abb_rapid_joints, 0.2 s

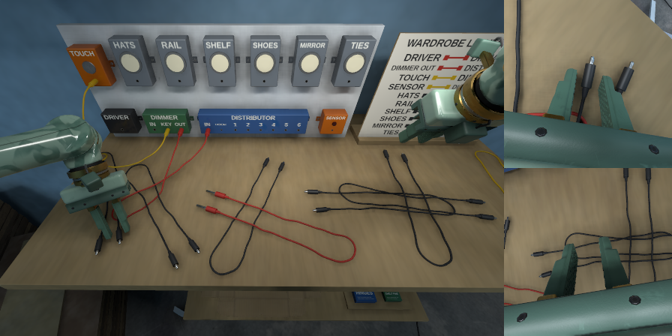R joints 127 68 -109 121 103 -86 80, 509 -312 206, 51 1 -86, 0 -100 -1, 26. L joints 88 56 -96 90 145 -110 -85, 417 302 17, -44 -22 -87, -45 89 1, 26. Torso joints 313. Base. Head 0 45. Camera 157 0 471, 71 0 -71, 0 -100 0
T_ROB_R: MoveAbsJ [126.6,68.2,-108.8,120.9,103.5,-85.6,79.7], vmax, fine, tool0;
T_ROB_R: g_MoveTo 26.1;
T_ROB_L: MoveAbsJ [87.9,56.1,-96.2,90.2,145.4,-110.2,-85.3], vmax, fine, tool0;
T_ROB_L: g_MoveTo 26.5;
Set_torso [313.1];
Set_base [0.0,0.0,0.0];
Set_head [0.1,45.0];

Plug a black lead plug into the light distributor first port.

T_ROB_L: MoveAbsJ [87.4,56.3,-96.1,91.3,144.6,-109.3,-85.0], vmax, fine, tool0;
